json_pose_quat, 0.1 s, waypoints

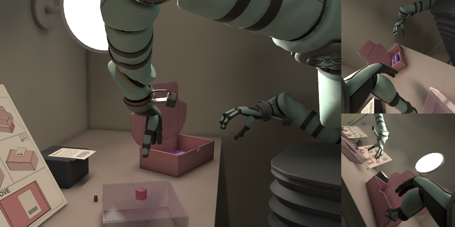R 385 -163 886, 44 43 -79, 55 56 62, 43, tips 12 11 104, 18 67 105, 4 67 105. L 415 214 915, 1 -2 -100, -35 94 -3, 81, tips 12 10 103, 18 -90 104, 3 -90 105. Base. Camera -13 806 1120, 53 -83 -17, -84 -54 3
{"right": {"position": [0.385, -0.163, 0.886], "rotation": [0.128, 0.359, 0.874, 0.301], "gripper": 0.043, "thumb": [0.012, 0.011, 0.104], "index": [0.018, 0.067, 0.105], "middle": [0.004, 0.067, 0.105]}, "left": {"position": [0.415, 0.214, 0.915], "rotation": [0.004, -0.179, 0.984, -0.013], "gripper": 0.081, "thumb": [0.012, 0.010, 0.103], "index": [0.018, -0.090, 0.104], "middle": [0.003, -0.090, 0.105]}, "base": [0.000, 0.000, 0.000]}

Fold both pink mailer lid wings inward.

{"right": {"position": [0.388, -0.165, 0.888], "rotation": [0.129, 0.345, 0.883, 0.292], "index": [0.018, 0.068, 0.105], "middle": [0.004, 0.068, 0.105]}, "left": {"position": [0.418, 0.209, 0.917], "thumb": [0.013, 0.006, 0.104], "index": [0.018, -0.087, 0.105], "middle": [0.003, -0.087, 0.105]}, "base": [0.000, 0.000, 0.001]}
